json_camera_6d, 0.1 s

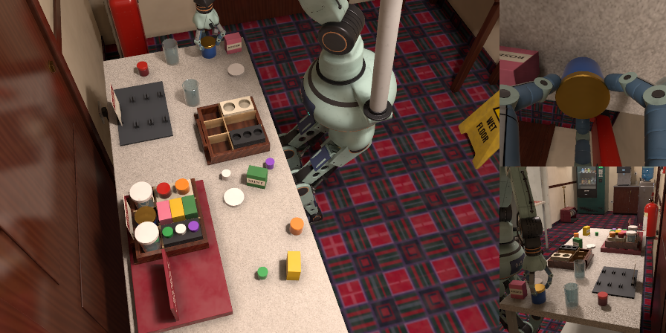R -160 -475 1755, 0 55 83, -100 -5 4, 55, tips 0 -35 146, 31 18 147, -31 18 146. Base. Camera 1260, 0 -55 -83
{"arm": {"position": [-0.160, -0.475, 1.755], "rotation": [-0.065, 0.833, -0.549, -0.998, -0.054, 0.035], "gripper": 0.055, "thumb": [0.000, -0.035, 0.146], "index": [0.031, 0.018, 0.147], "middle": [-0.031, 0.018, 0.146]}, "base": [0.000, 0.000, 0.000]}

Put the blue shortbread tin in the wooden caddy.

{"arm": {"position": [-0.160, -0.476, 1.754], "rotation": [-0.065, 0.833, -0.549, -0.998, -0.054, 0.035], "gripper": 0.039, "thumb": [0.000, -0.022, 0.143], "index": [0.014, 0.008, 0.141], "middle": [-0.014, 0.008, 0.141]}, "base": [0.000, 0.000, 0.000]}
